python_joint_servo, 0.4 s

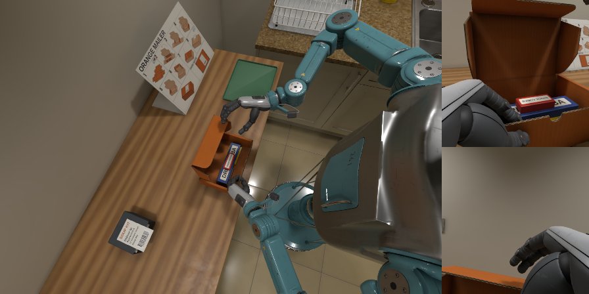R joints 77 54 -94 129 -10 -45 130, 485 -68 1150, 39 70 -60, 87 -8 49, 56, tips 15 12 125, 21 82 126, 4 82 125. L joints 16 39 -47 117 14 -35 76, 418 56 954, 11 -70 -71, -99 0 -15, 0, tips 16 -43 123, 21 -55 125, 5 -54 124. Torso joints 406. Base. Camera 378 243 1762, 18 -34 -92, -94 -32 -7
right.servo_j([1.344, 0.947, -1.635, 2.260, -0.180, -0.782, 2.264])
right.gripper.move(0.056)
right.move_thumb(0.015, 0.012, 0.125)
right.move_index(0.021, 0.082, 0.126)
right.move_middle(0.004, 0.082, 0.125)
left.servo_j([0.280, 0.689, -0.829, 2.044, 0.250, -0.607, 1.328])
left.gripper.move(0.000)
left.move_thumb(0.016, -0.043, 0.123)
left.move_index(0.021, -0.055, 0.125)
left.move_middle(0.005, -0.054, 0.124)
torso.move(0.406)
base.move(0.000, 0.000, 0.000)

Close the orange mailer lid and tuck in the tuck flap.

right.servo_j([1.712, 0.938, -1.813, 2.030, 0.776, -0.587, 2.157])
right.gripper.move(0.075)
right.move_thumb(0.015, 0.002, 0.125)
right.move_index(0.021, 0.092, 0.126)
right.move_middle(0.004, 0.092, 0.125)
left.servo_j([0.278, 0.690, -0.831, 2.040, 0.250, -0.611, 1.327])
left.move_thumb(0.010, -0.067, 0.111)
left.move_index(0.020, -0.038, 0.116)
left.move_middle(0.005, -0.040, 0.116)
